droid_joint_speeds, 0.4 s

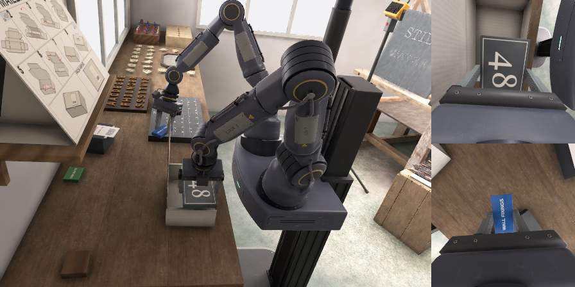R joints 23 28 10 112 -17 32 -59, 443 -261 940, 15 23 -96, 84 -55 0, 44. L joints 14 20 21 131 -21 33 -67, 322 139 963, -2 -27 -96, -100 0 2, 100. Torso joints 575. Base. Camera 428 881 1584, -16 -84 -52, -99 11 12

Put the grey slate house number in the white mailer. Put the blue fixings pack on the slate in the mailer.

[0.03, -0.10, 0.22, 0.23, -0.06, 0.11, -0.43, 0.61, -0.56, 0.30, -0.09, -0.13, -0.21, -0.13, 0.63, 0.19, 0.000, 0.000, 0.000, 0.000]
